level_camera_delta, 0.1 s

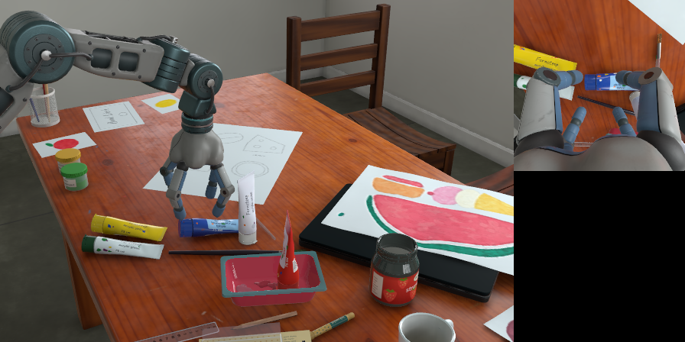R -130 605 1038, -7 100 -2, 86 5 -51, 82, tips 0 -51 158, 50 0 157, 0 51 157, -50 0 157. Camera 686, -1 46 89, 100 1 0

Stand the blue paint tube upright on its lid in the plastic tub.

R498540505500500499499i500500500m500501500r500500500
